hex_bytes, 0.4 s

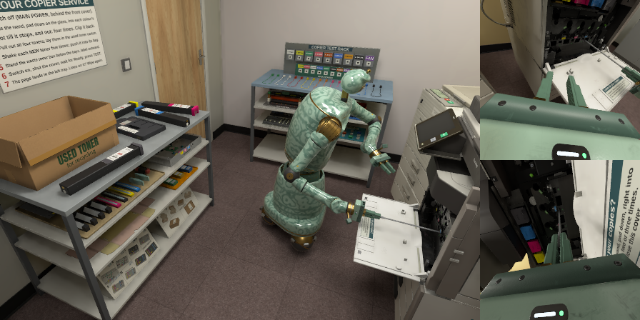R 712 1028 1183, 92 2 -40, -2 100 1, 4. L 897 954 1494, 42 35 -84, -89 0 -45, 28. Base. Camera 1629, 0 50 86, 100 0 0

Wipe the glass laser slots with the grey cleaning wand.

8097F19EE800800800FFF800800800800800800BF7800800800
